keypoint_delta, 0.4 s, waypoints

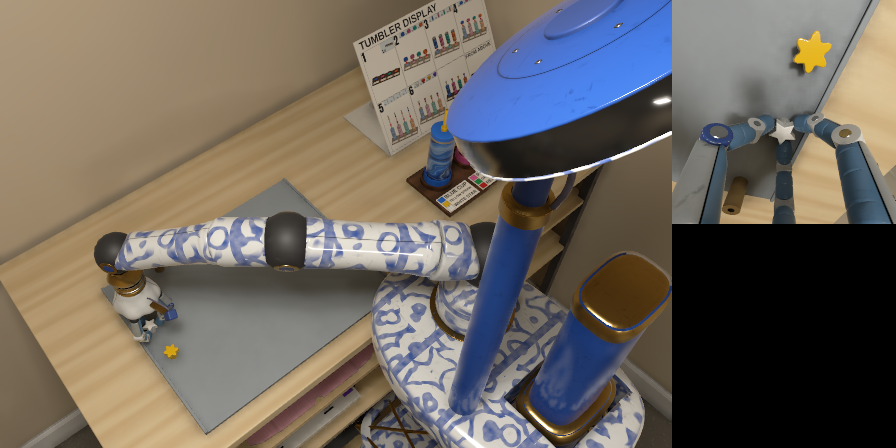R -407 1202 684, -1 100 0, -88 -1 -48, 25, tips 0 -20 147, 17 10 147, -18 11 147. Base. Camera 2084, -1 79 62, 100 2 0

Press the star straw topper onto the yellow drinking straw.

R500496500482499491516500509t500523487i471484479m528483481
